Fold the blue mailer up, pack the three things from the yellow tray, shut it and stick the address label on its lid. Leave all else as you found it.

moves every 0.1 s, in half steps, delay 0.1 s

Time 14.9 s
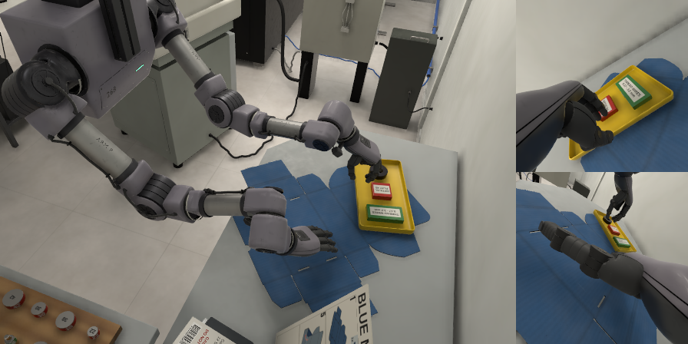C545 R523711387500600500581501559096t620530546i530639602m505653602r480640602l456622585e438679408 L575703449500600500401500510027t515474625i522432625m505432625r489460566l473462560e477666482

R500512500e500518500 L500514500e501516498
R500504500
hold
hold
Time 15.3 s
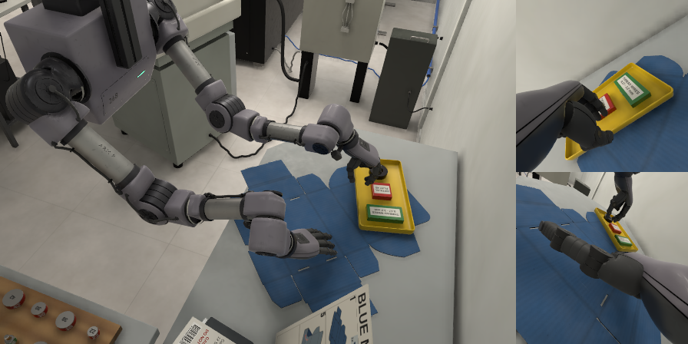C545 R523713387500600500581500559096t620530546i530639602m505653602r480640602l456622586e438684408 L575705449500600500401500510027t515474625i522432625m505432625r489460566l473462560e477671482

hold
R500502500l500500499 L500502500
hold
R499500502 L498500504
R497500505 L496500507
L497502505
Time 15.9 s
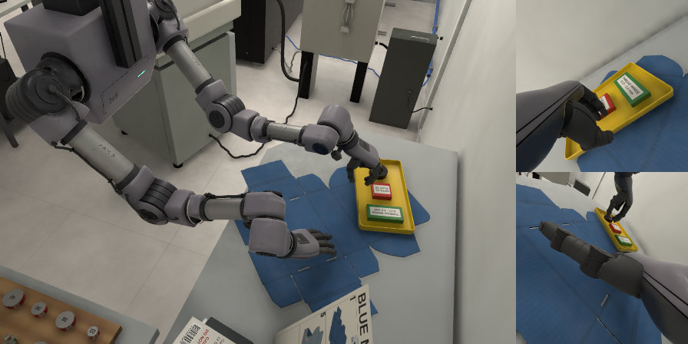C545 R523713387500600500581500559096t620530546i530639602m505653602r480640602l456622585e438684408 L575705449500600500401500510027t515474625i522432625m505432625r489460566l473462560e477671482

R499502502l500500501
hold
hold
hold
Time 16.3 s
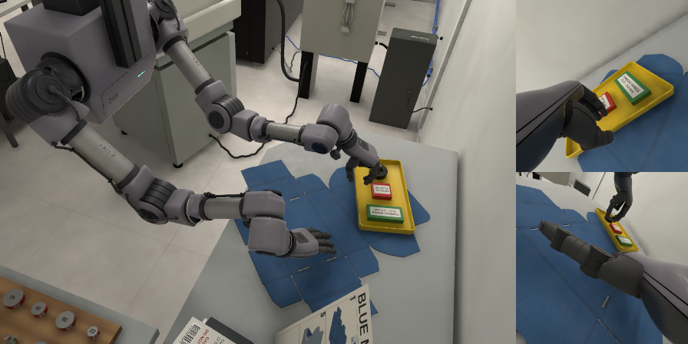C545 R523714387500600500581500559096t620530546i530639602m505653602r480640602l456622585e438684409 L575705449500600500401500510027t515474625i522432625m505432625r489460566l473462560e477672482

hold
R499514497l500500499 L500518500
R499526497 L500534500
R497532496500498500500 L499542502
R497530496 L499540502
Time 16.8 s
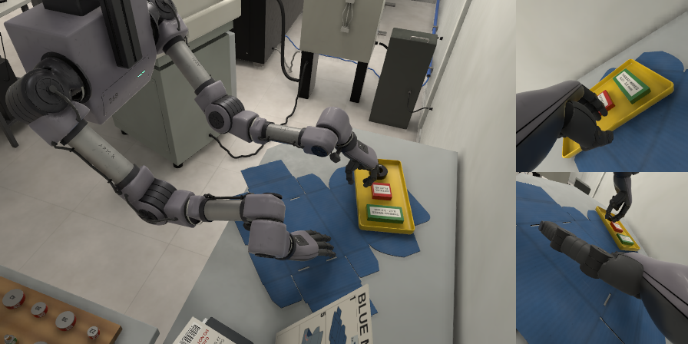C545 R523716387499600500581501559096t620530546i530639602m505653602r480640602l456621585e437684409 L575709449500600500401500510027t515474625i522432625m505432625r489460566l473462560e476672482

R499518497 L500524500
Rl500500501
hold
L500500500500502500500
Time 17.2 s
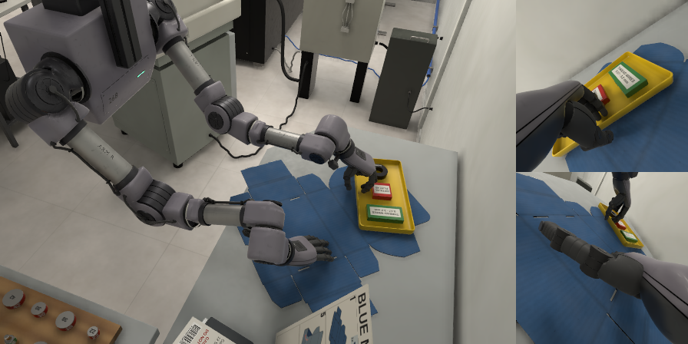C545 R523721386499600500580501559096t620530546i530639602m505653602r480640602l456622585e437685408 L575714450500600500401500510027t515474625i522432625m505432625r489460566l473462560e476673483

L500500500
hold
Rl500500499
hold
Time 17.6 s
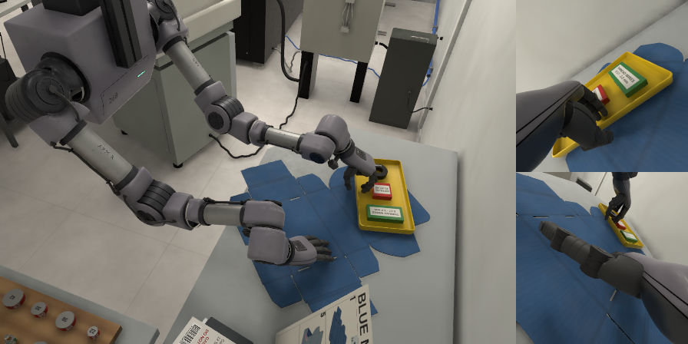C545 R523721386500600500580500559096t620530546i530639602m505653602r480640602l456622586e437685408 L575714450500600500401500511027t515474625i522432625m505432625r489460566l473462560e476673483

R502500501
L503500499
hold
hold
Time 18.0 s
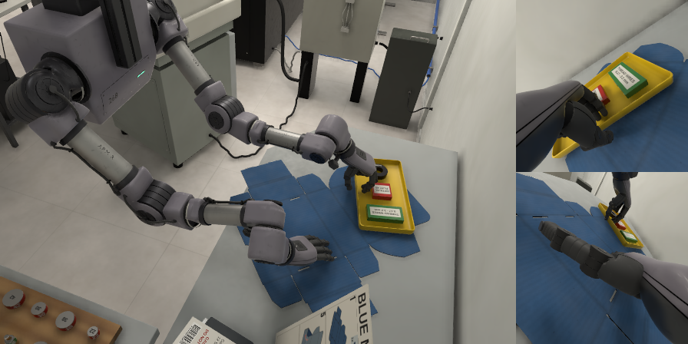C545 R523721387500600500580500559096t620530546i530639602m505653602r480640602l456622585e437685408 L575714450500600500401500511027t515474625i522432625m505432625r489460566l473462560e476673483

Rl500500501
R500500500
Lt500496500i500503500m500503500
Lt500494500i500505500m500505500
Lt500494500m500505500
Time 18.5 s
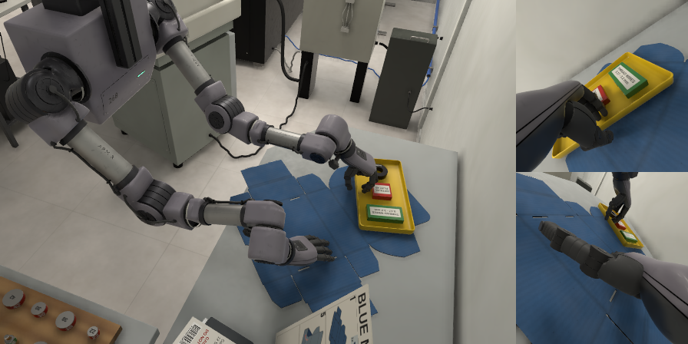C545 R523720387500600500580500559096t620530546i530639602m505653602r480640602l456622586e437685408 L575714450500600500401500511026t515473625i522433625m505433625r489460566l473462560e476673483

Rl500500499 Lt500495500i500505500m500505500
Lt500495500i500505500m500505500
Lt500495500i500505500m500505500
Lt500495500i499505500m500505500
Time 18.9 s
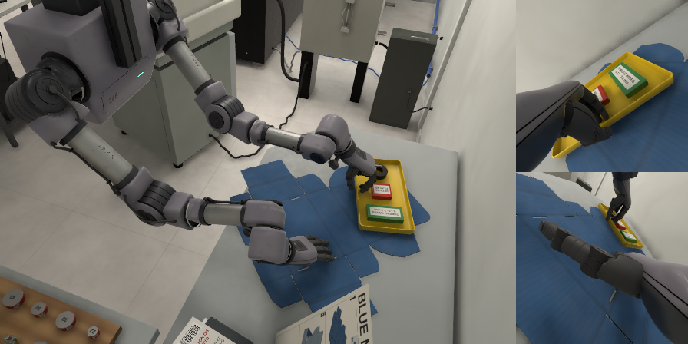C545 R523720387500600500580500559096t620530546i530639602m505653602r480640602l456621585e437685408 L575714450500600500401500511012t515466625i522439625m505439625r489460566l473462560e476673483

Lt500495500i499505500m500505500
Lt500495500i499506500m500505500
Rl500500501 Lt500499500i499506500m500505500
Lt500495498i500502499m500501499r500500499
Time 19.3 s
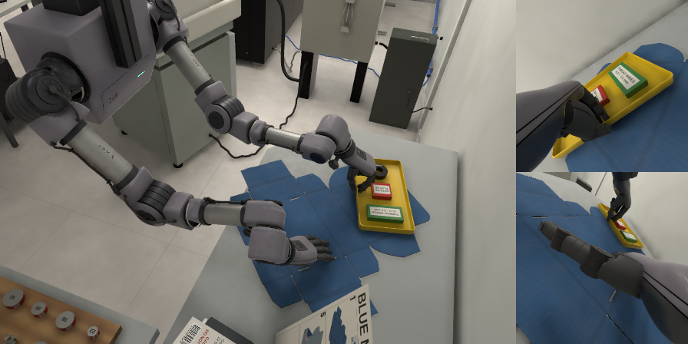C545 R523720387500600500580500559096t620530546i530639602m505653602r480640602l456622585e437685408 L575714450500600500401500511002t515462625i521445626m505445625r489460566l473462560e476673483

Lt501484494i500506497m500505497r500500498l500500498
Lt503473488i499510494m500510494r500500497
Lt504470486i499513494m500512493r500500497l500500497
R502502501 L502496501i499514493r500500497
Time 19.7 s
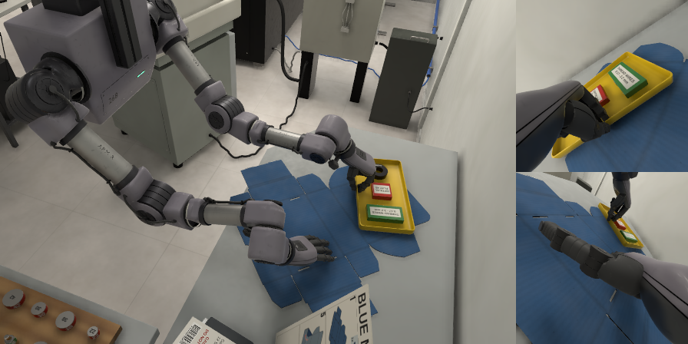C545 R523721386500600500580501559096t620530546i530639602m505653602r480640602l456622586e437685408 L575714450500600500401500511000t515460624i521447625m505446625r489460565l473462558e476673483

R502510501 L502492501i499514494m500513493r500500497l500500498
R500516500 L503488499r500500497l500500498
R500518500 L505484498r500500497l500500498
R501514498l500500499 L513486498
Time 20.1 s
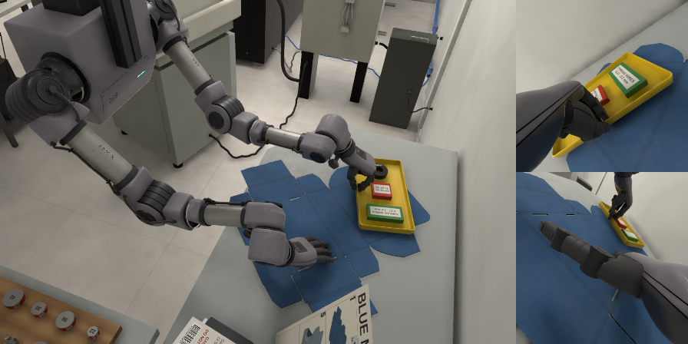C545 R523723387500600500580500559096t620530546i530639602m505653602r480640602l456622586e437685408 L575714450500600500401500511000t514459624i521447625m505446625r489460561l473462556e476673483

R500512500i500499501m500499501 L522490498r500499497l500499498
Ri500497502m500498503r500498502 L528494499
Ri499496504m500496505r500497504 L530494498
Ri499495505m500495506r501496505 L523496499i499515493r500499499l500499498
